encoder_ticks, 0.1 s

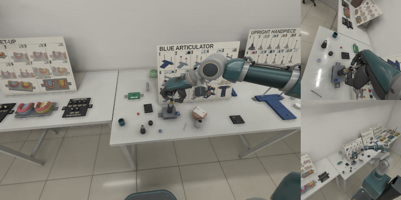R joints 110 65 -113 116 106 -46 -18, 473 -141 110, 0 0 -100, 47 88 0, 11, tips 17 28 107, 18 65 108, 6 44 70, -10 41 62, -21 39 56. Torso joints 561. Base. Head -6 49. Camera 130 -12 520, 65 -6 -75, -10 -100 0
3300,2786,759,3373,3251,1526,1847,11,17,28,107,18,65,108,6,44,70,-10,41,62,-21,39,56,561,0,0,2048,1984,2603

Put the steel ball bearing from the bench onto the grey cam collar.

3303,2786,762,3372,3253,1522,1847,13,17,28,107,17,67,108,6,44,73,-10,41,64,-21,39,58,561,0,0,2048,1984,2603
